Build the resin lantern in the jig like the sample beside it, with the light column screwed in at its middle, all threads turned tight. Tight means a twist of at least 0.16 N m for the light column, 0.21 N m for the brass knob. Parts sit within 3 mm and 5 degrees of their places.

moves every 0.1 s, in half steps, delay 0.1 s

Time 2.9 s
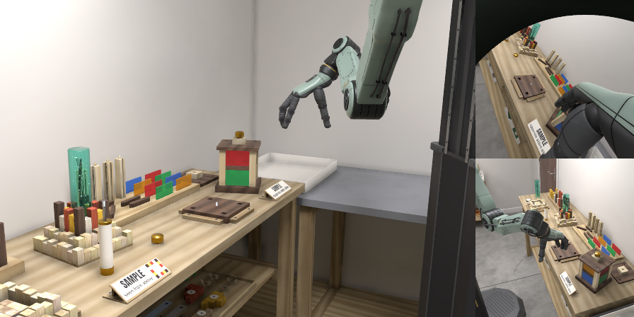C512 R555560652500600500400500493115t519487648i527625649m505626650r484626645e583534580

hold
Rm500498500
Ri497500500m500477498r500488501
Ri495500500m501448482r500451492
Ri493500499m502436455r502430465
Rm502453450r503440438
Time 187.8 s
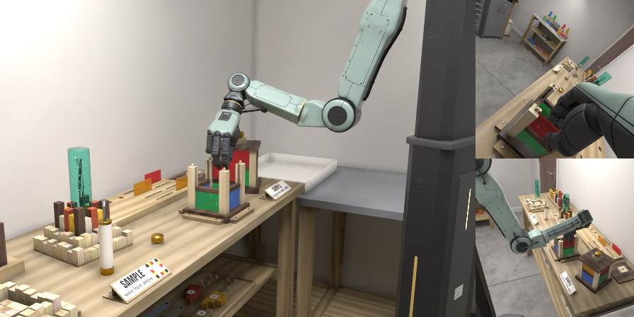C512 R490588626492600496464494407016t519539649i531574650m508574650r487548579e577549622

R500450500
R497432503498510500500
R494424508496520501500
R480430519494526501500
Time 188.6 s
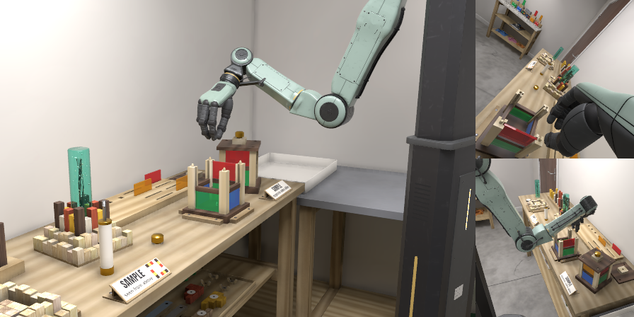C512 R479567635490599494435489424016t519539649i531574650m508574650r487548579e570546627

R446520543495534505500
R450524542497536505500
R452524542497536505500
R450524542497536505500
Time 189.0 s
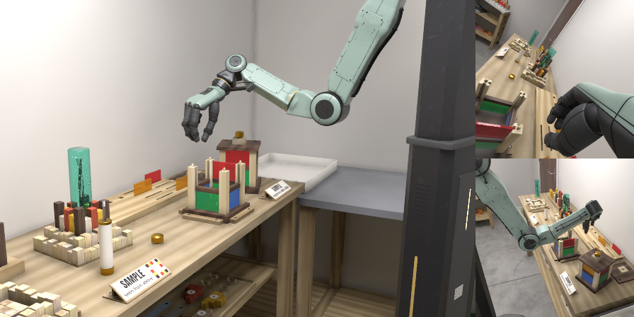C512 R467571645486599494418485445016t519539649i531574650m508574650r487548579e569545629

R450524542497536507500
R452524540499536506500
R454522539499536506500
R452522540499536506500
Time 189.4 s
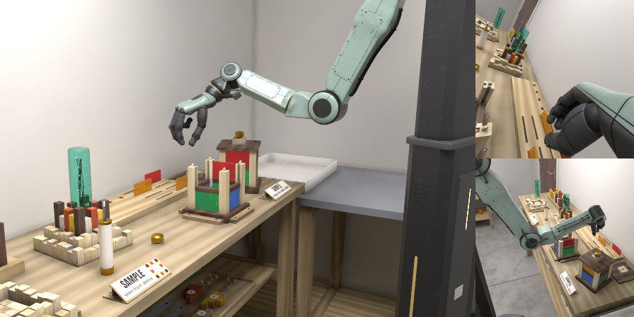C512 R456576654481598496407480470016t519539649i531574650m508574650r487548579e567544630

R452524540499536506500
R452524540499536506500
R450524540501536506500
R448524541501536506500
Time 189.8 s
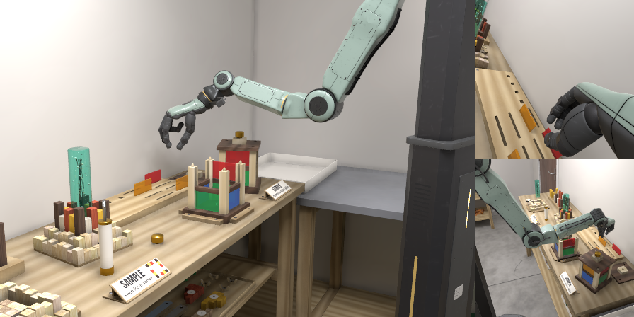C512 R445581664477597500403477497016t519539649i531574650m508574650r487548579e563542630

R448526541501536506500
R446532541502536508500
R448540541502536508500
R455550537503534505500
